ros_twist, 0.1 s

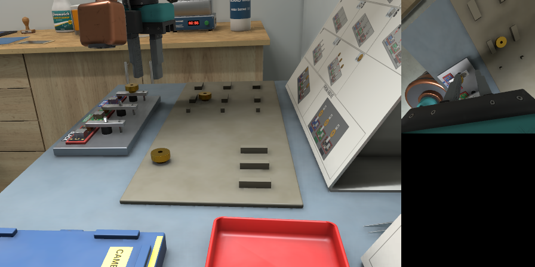R 762 85 70, 0 0 -100, 84 -55 0, 33. Camera 769 -625 230, 11 92 -38, 99 -14 -5

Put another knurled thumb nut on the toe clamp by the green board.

twist: {linear: {x: 0.138, y: -0.011, z: -0.003}, angular: {x: -0.01, y: 0.03, z: 2.01}}
gripper: {position: 0.033}
